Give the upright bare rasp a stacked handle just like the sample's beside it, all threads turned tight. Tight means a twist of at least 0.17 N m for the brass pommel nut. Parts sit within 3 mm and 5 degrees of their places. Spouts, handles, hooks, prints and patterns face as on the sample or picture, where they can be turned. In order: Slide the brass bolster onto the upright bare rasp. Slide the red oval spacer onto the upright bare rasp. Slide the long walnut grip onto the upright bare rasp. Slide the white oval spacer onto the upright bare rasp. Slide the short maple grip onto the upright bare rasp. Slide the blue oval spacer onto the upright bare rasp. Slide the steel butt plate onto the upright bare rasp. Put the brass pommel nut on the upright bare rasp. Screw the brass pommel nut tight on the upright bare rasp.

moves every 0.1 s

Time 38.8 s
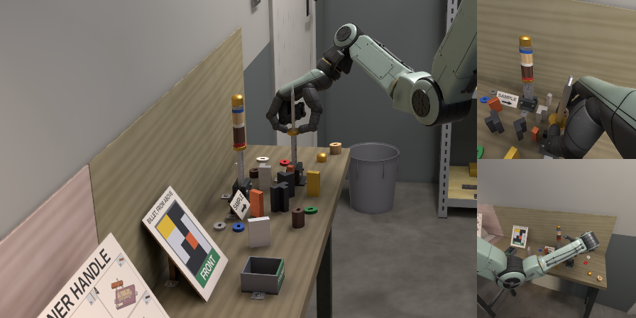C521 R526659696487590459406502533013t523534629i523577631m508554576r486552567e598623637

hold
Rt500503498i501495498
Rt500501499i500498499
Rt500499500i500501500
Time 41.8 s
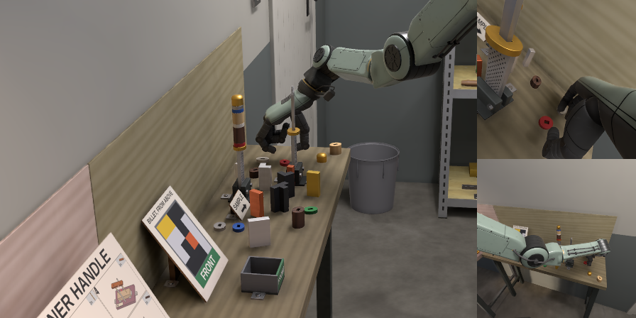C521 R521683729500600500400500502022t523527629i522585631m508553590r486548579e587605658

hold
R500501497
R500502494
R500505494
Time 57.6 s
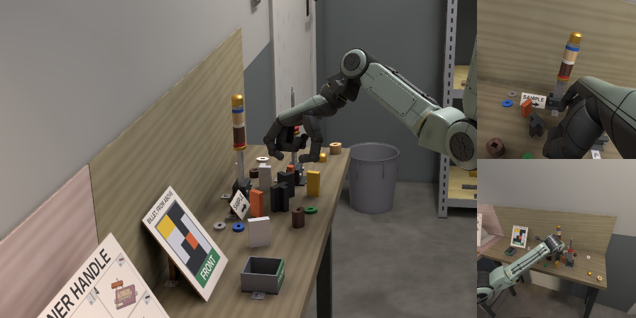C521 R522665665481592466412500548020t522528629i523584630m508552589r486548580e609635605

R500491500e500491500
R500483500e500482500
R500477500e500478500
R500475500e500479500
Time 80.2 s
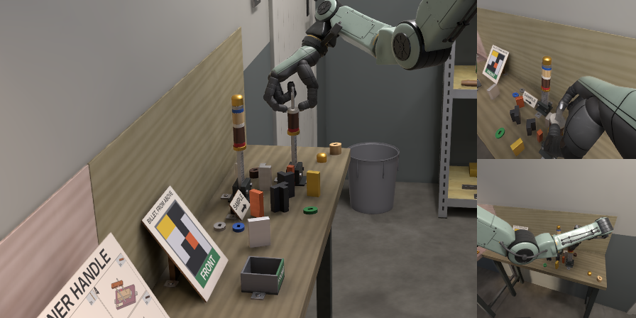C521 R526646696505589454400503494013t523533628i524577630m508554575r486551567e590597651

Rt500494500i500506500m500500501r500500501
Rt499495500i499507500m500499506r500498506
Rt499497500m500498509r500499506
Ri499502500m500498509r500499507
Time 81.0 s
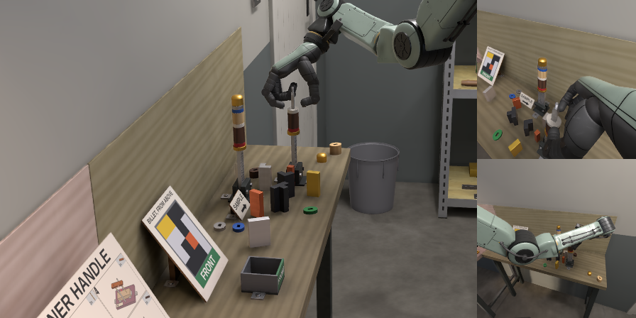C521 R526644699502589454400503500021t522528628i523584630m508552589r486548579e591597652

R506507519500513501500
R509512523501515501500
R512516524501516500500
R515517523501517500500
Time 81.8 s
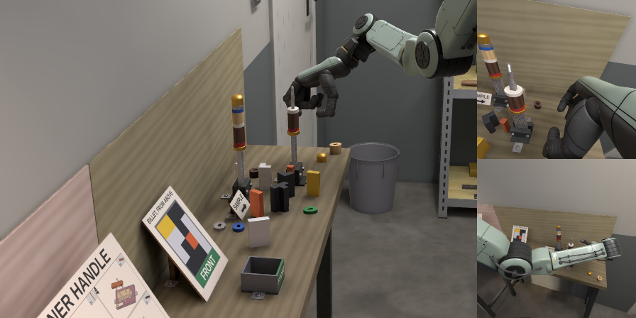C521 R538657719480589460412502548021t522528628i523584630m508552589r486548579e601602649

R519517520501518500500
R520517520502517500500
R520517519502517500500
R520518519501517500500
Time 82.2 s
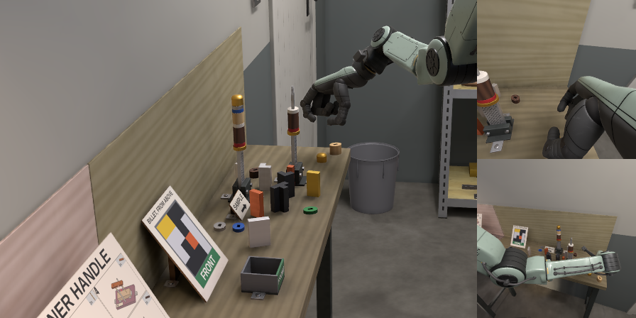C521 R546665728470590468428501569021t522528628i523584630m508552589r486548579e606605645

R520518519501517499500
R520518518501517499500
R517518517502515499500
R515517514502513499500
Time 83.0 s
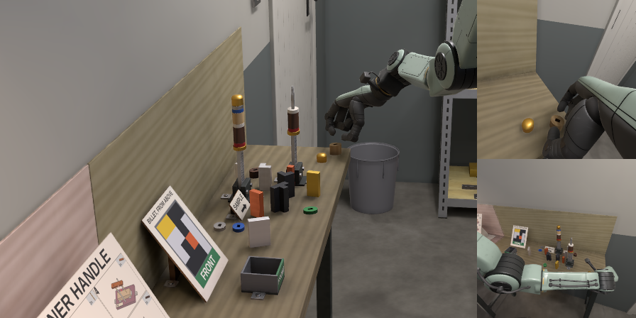C521 R557679739463591480454500589021t522528628i523584630m508552589r486548579e610607643

hold
hold
hold
R496502504
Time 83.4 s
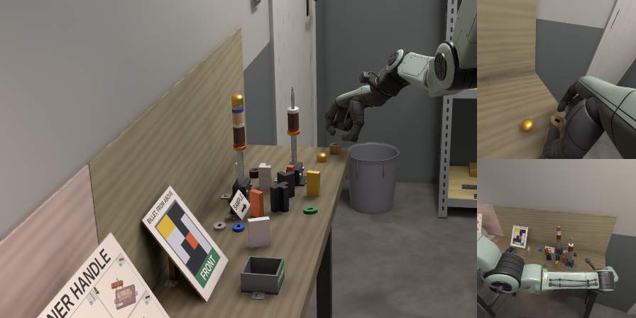C521 R557679739463591481454500589021t522528628i523584630m508552589r486548579e610607643

R494503508
R494504508
R496507505
R499512502
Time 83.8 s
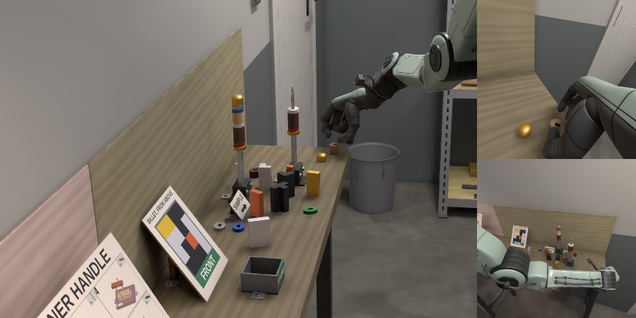C521 R555681742463591480454501589021t522528628i523584630m508552589r486548579e609604648

R500515501
R500512500
R500507500
hold
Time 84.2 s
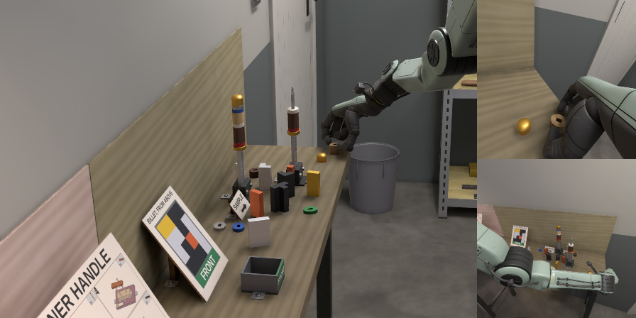C521 R555686742463591480454500589021t522528628i523584630m508552589r486548579e608602651

hold
hold
Rt500503500i500496500
Rt500505500i500495500
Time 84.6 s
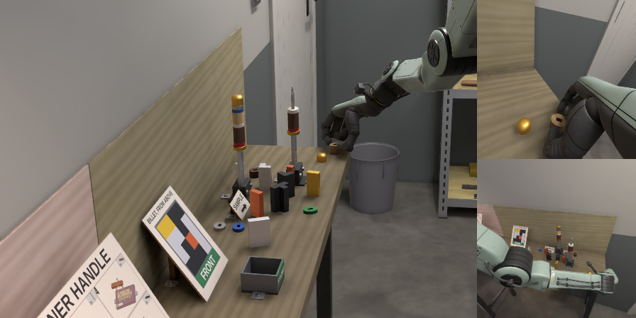C521 R555686742463591481454500589018t522530628i523582630m508552589r486548579e608602651

Ri500495500
Rt500503500i501495500
Ri501495500
Rt500502500i501495500
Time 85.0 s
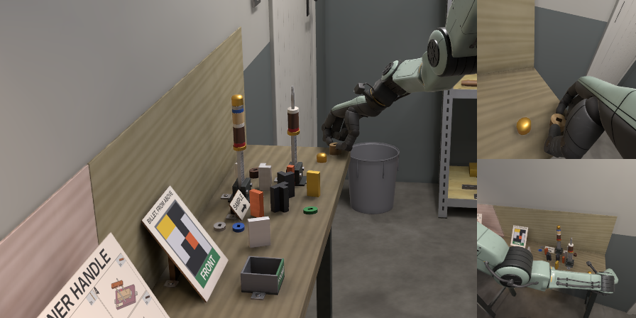C521 R555686742463591481454500589011t522533629i524576631m508552589r486548579e608602651

Rt500499500i500499500
Rt500502499i500498499m500500499r500500499
Rt501505498i501495497m500500496r500500497
Rt501508497i501492496r500500496
Rm500500496r500500496
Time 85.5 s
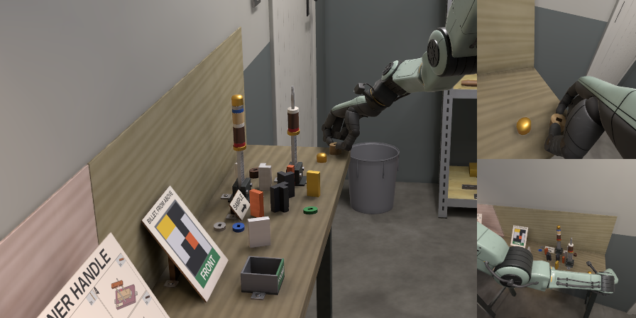C521 R555686742463591481454500589009t523535628i524575630m508552586r487548576e608602651

Rt500508497i501491496m500500496r500500497
Rm500500496r500500497
Ri502490496m500500496r500501497
Rm500500496r500501497
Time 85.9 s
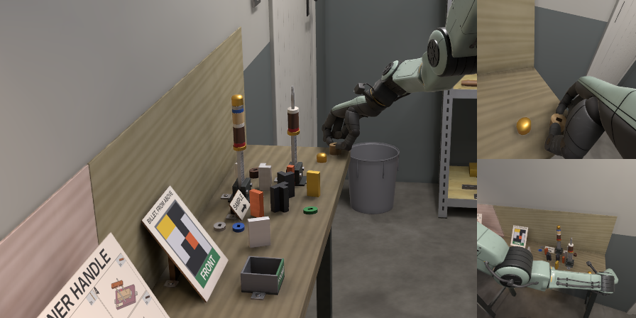C521 R555686742463591481454500589009t523536628i524575631m508553581r487549572e608602651

R500496500500499500500m500500496r500501497
R500490499
R498481495500497500500m500501498r500501498
R494471490500494500500
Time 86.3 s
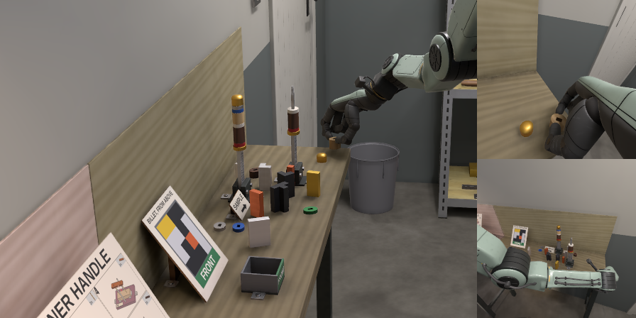C521 R555682741463591480452500588009t522536628i524575631m508553577r486550569e608604648

R490463485500490500500m500501499r500501498
R487460480500487500500
R485458476499485500500
R484457475499484500500
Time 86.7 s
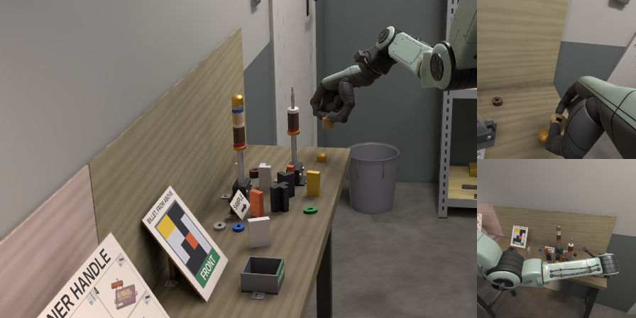C521 R550665732468591474437500578010t522536628i524575631m508554576r486551567e608607643

R484458475499483500500
R483458474499483500500
R482458473499483500500
R482459473499483500500
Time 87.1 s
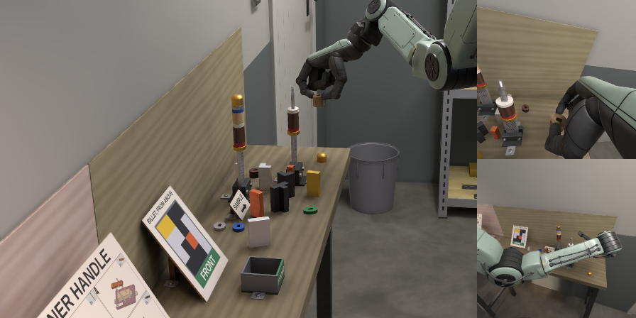C521 R543646721476592468420500561010t522536628i524575631m508554576r486551567e605607642

R482459472499483500500
R481460471499483499500
R479463470499483499500
R478468469499484500500
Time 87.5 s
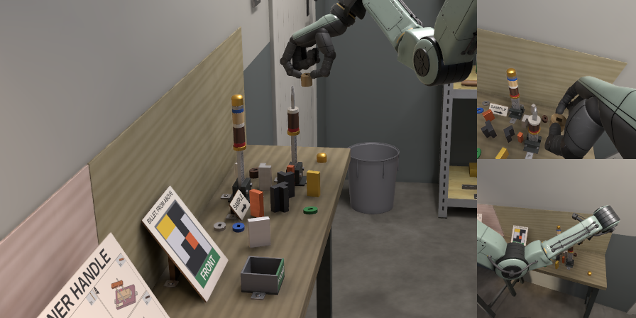C521 R534628706487592463407502536010t522536628i524575631m508554576r486551567e600604645

R478476471499485501500
R480486474498488500500
R485495481498492500500
R491503489499495501500
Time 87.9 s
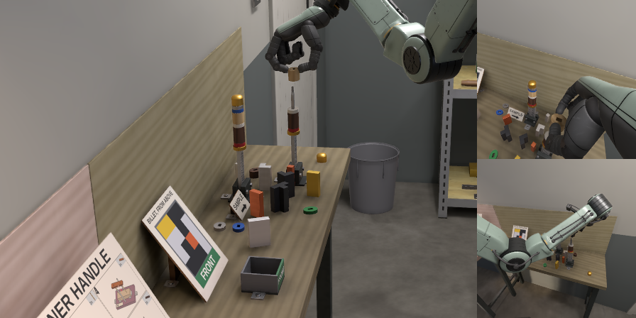C521 R527623697493591460403502522010t522536628i524575631m508554576r486551567e594603645

R496506495
hold
hold
R500500500
hold
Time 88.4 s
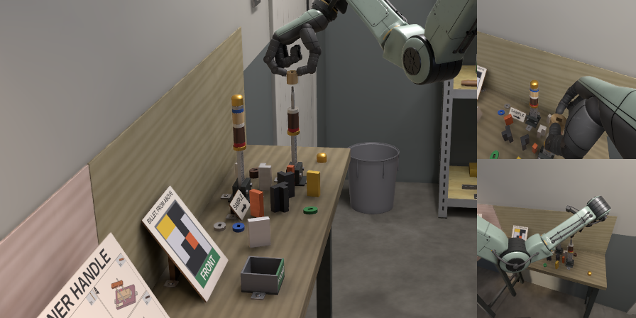C521 R526624696493591460402501520010t522536628i524575631m508554576r486551567e594603644

R500501500
R501502500500502500500
R501503500500502501500
R500504500500501501500
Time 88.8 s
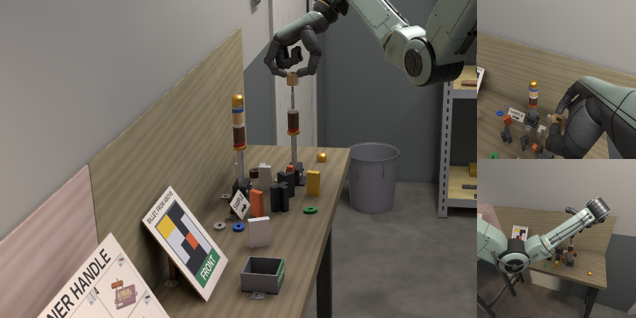C521 R526625696491591460402500522010t522536628i524575631m508554576r486551567e595604643

R500505500
R500505499
R500506500
R500507500
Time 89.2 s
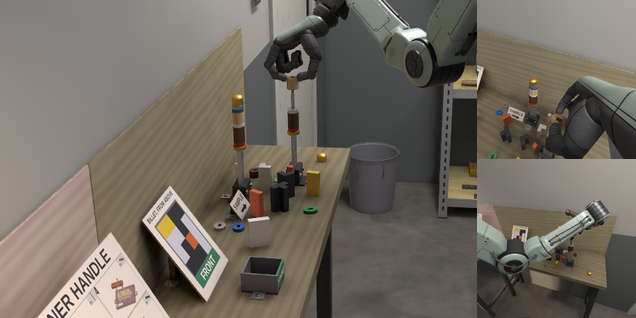C521 R526627696491591460403501522010t522536628i524575631m508554576r486551567e595605643

R500508500
R500509500
R500510500
R500512500
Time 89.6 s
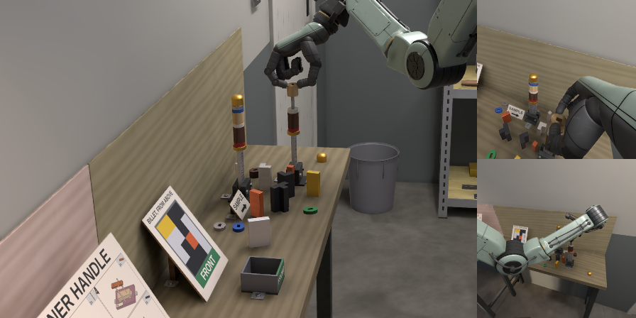C521 R526632696491591460403501522010t522536628i524575631m508554576r486551567e596605642

R500514499
R500516499
R500516500
R500512500
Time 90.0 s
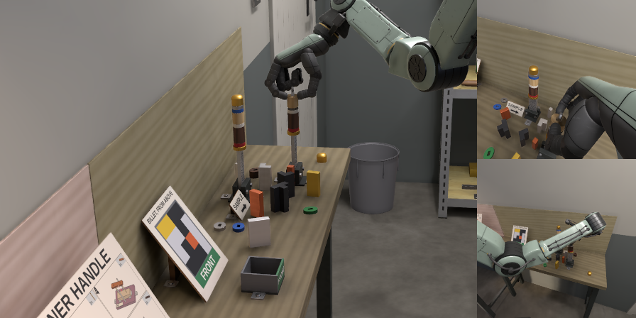C521 R526639696491591459403501522010t522536628i524575631m508554576r486551567e596606640

R500507500
hold
hold
hold
R500501500t500505498i501492496r500501500
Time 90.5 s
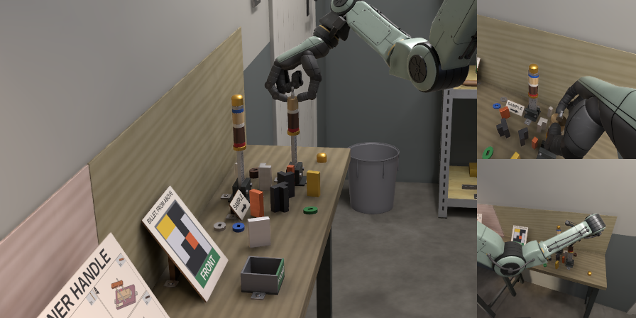C521 R526640696491591460403500522010t523536628i524575631m508554576r486551567e596606640

R500500499t500502500i500497499r500501500
Rt500499500i500501500r500499500
R500499500r500499500
Rt500499500i500501500
R500499500t500499500i500501500
R500498500t500496500i500503499
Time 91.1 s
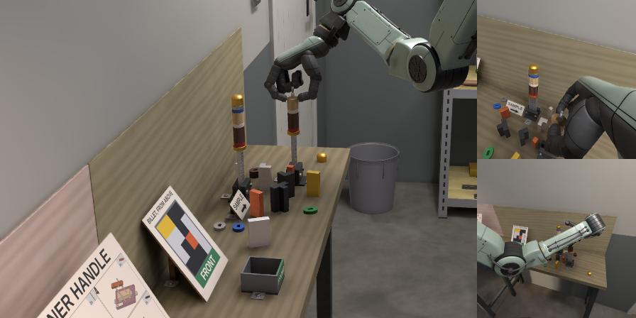C521 R526639696491591460403501522012t522534629i524577631m508554576r486551567e596606640

R500496500t500493500i499508499m500499504r500499504
R499488498501500498500t500490502i499510500m500500507r500499506
R498480496502499496500t499490504i498510502m500500507r500498508
R495476490505498492500t496490509i498509507m500500507r500499507
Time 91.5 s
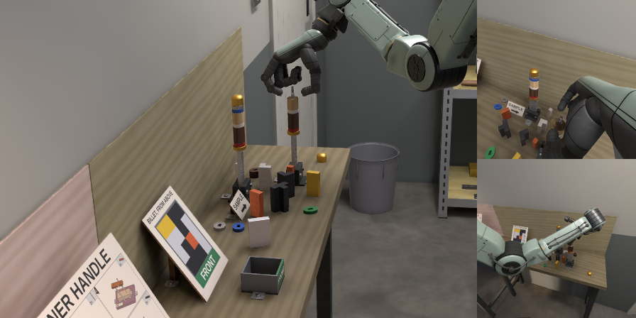C521 R525634695494592461403503522028t522523631i522588631m508553582r487549573e595606641

R493478481507497489500t496491513i497509512m500499506r500499506
R495487470508497488500t499492513i498510515m500499505
R497498460508498489500t501490510i499508511
R498510453508499491500t503490505i500508505
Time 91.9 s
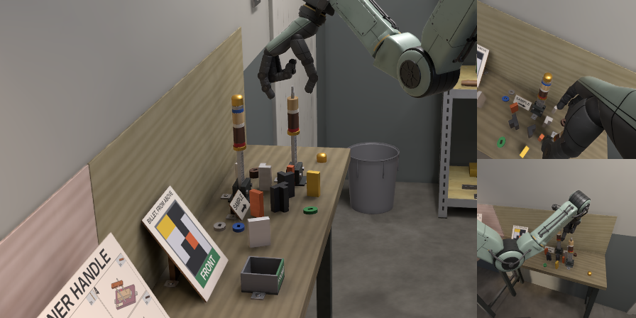C521 R524629683511595472403517520047t519511647i519602648m508552589r487548579e591608634

R499518451507499493500t502491502i500510502
R497524452506500494500t500489500i500511500
R494528454505501495500t499488500i500511500
R491531456504501495500t498488499i500510499
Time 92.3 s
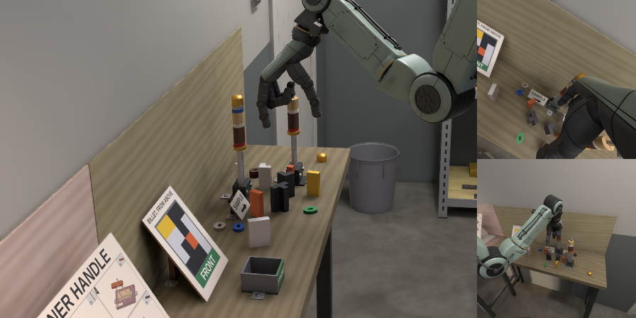C521 R523637665520596481405524522065t521499649i519614650m508552589r487548579e594615616

R487531458504501495500t499491499i500509499
R484532459503502495500
R482533461502502495500
R480533463502501495500
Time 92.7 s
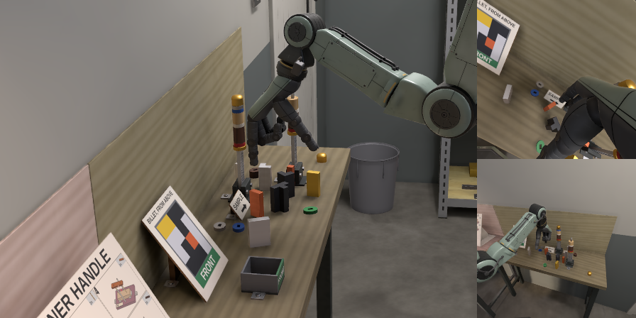C521 R516653645529595486409531526082t519487648i519625648m508552589r487548579e597618605

R479533465502502495500
R481531470501502496500
R485527476501501497500
R490521484501501498500
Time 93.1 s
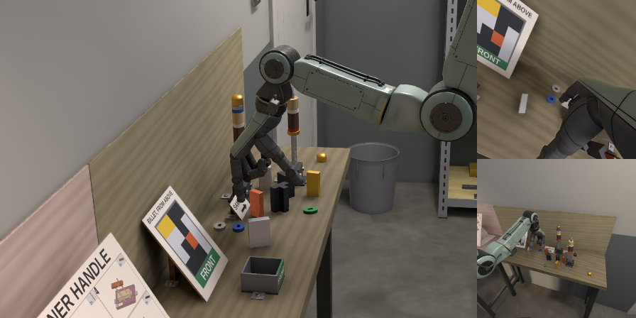C521 R508666632535593488412537529082t519487648i519625648m508552589r487548579e593618602

R494516492
R498509497
hold
hold
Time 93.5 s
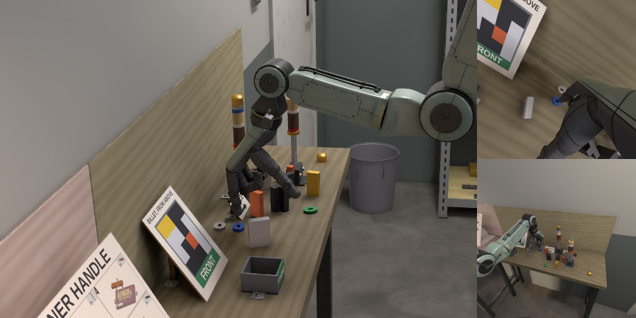C521 R506672629536592488412538530082t519487648i519625648m508552589r487548579e593618601

R500499500
hold
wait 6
R500501500
R500505500
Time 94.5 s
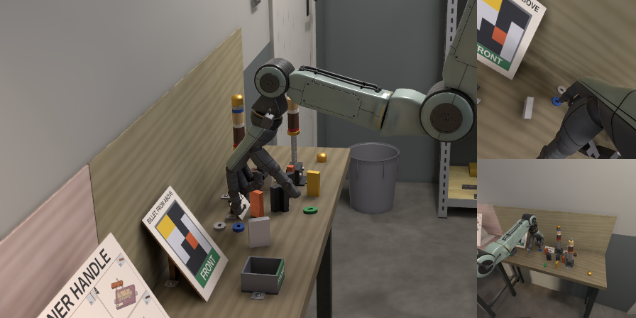C521 R506672629536593488412538530082t519487648i519625648m508552589r487548579e593618601

R500509501
R499511501
R499511500
R500509500500500500500
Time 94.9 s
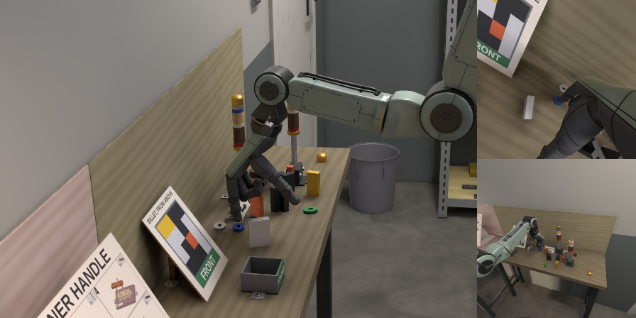C521 R506676629536592488412538529082t519487648i519625648m508552589r487548579e593618601

R500507500
R500505500
R500503500
R501503500i501502500
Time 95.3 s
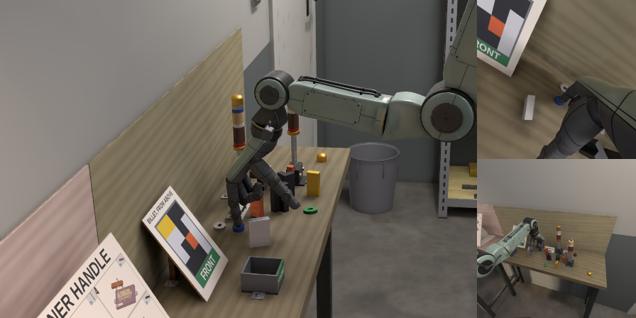C521 R506678629536593488412538530081t519487648i519624649m508552589r487548579e593618601

hold
hold
hold
Ri500504499
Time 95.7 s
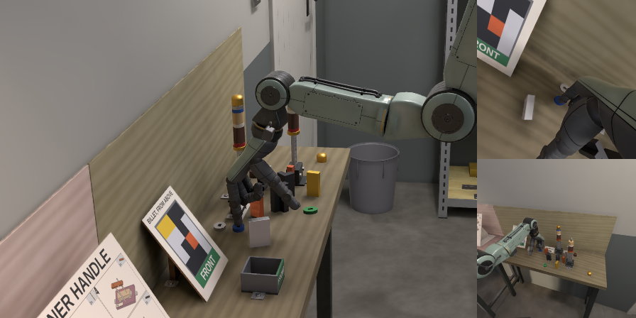C521 R506678629535593488412537530081t519487648i520623649m508552589r487548579e594618601

R501503499
R502503498i500504499
R504503496i501504499
R506503494
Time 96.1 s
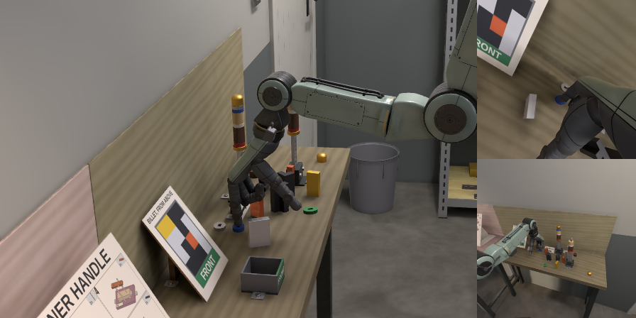C521 R507678628535593488412537530083t519487648i519627648m508552589r487548579e595618600

R509502492
R511502490
R512502489i501498501
R513502488i501496502
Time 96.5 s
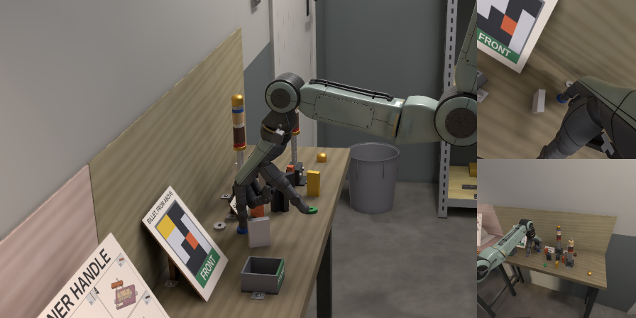C521 R510678625535593488412537530084t519487648i519630646m508552589r487548579e599619598

R513502488i501495502
R512502489i501494502
R511502490i501494502
R510502491
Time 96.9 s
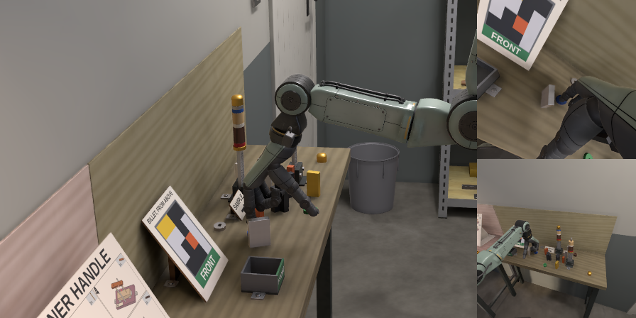C521 R515678620535593489412537530082t519487648i520626648m508552589r487548579e604620596

R508503492i501496502
R506503494
R504502497
R503500499i501497501
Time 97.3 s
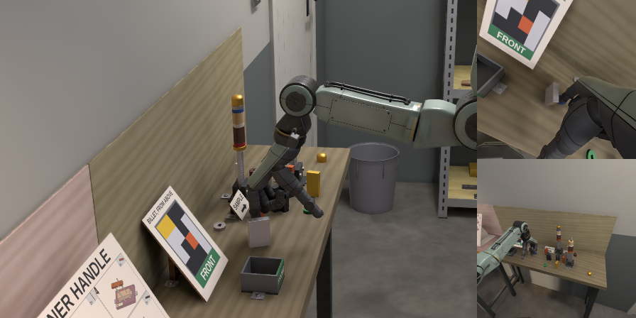C521 R517678618535593488412537530081t519487648i520624649m508552589r487548579e606621595

R502496499
R501490499i500501500
R500486500i499503499
R500485500
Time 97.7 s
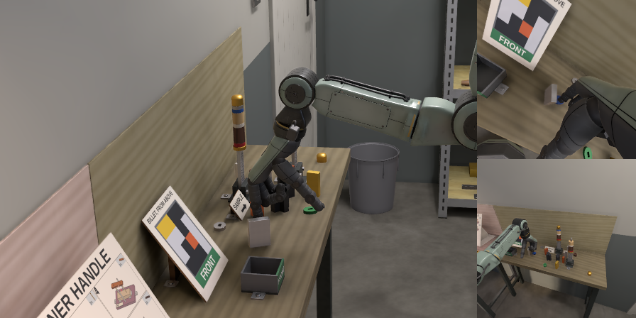C521 R517673618536593488412538530081t519487648i520624649m508552589r487548579e606621595

R500488500
hold
hold
R500500500
hold
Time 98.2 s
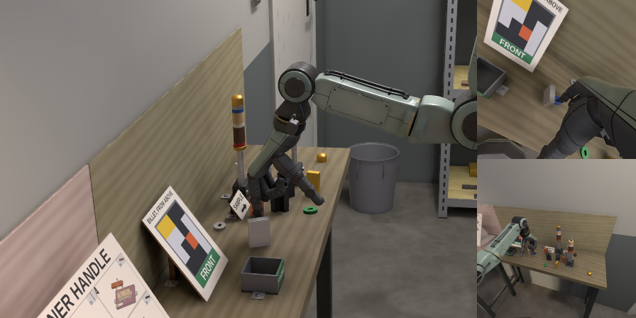C521 R517671618536592488412538530082t519487648i520625649m508552589r487548579e605621595

R499497500t500503501i500497501
R499491501499500501500t500506501i500494501
R498490502498499504500t500509501i500491501
R496494503497498507500t500510500i500491500
